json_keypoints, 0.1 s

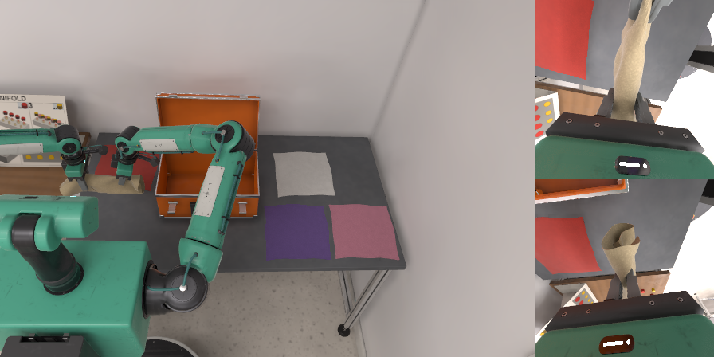R 562 40 220, -1 32 -95, -99 -10 -2, 9. L 551 161 213, -1 0 -100, -100 -8 1, 35. Base. Camera -331 -364 1329, 64 -8 -77, -3 -100 8
{"right": {"points": [563.3, 1.7, 333.9, 575.9, 41.0, 220.3, 547.5, 38.1, 219.7]}, "left": {"points": [552.3, 161.3, 333.4, 523.2, 159.1, 213.8, 577.9, 163.5, 213.0]}, "base": [0.0, 0.0, 0.000]}

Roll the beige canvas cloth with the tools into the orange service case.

{"right": {"points": [572.6, -10.3, 353.0, 582.5, 28.6, 239.3, 558.0, 26.1, 238.9]}, "left": {"points": [561.9, 150.7, 355.1, 538.2, 147.9, 235.4, 583.3, 152.3, 234.9]}, "base": [0.0, 0.1, 0.000]}
